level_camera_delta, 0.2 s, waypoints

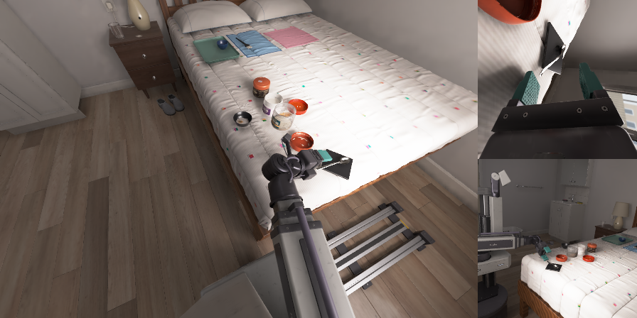R 268 464 288, 88 36 32, 35 -93 10, 70. Base. Camera 515, 0 84 55, 100 0 0

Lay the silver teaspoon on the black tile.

R500495500500500500500 B500500500
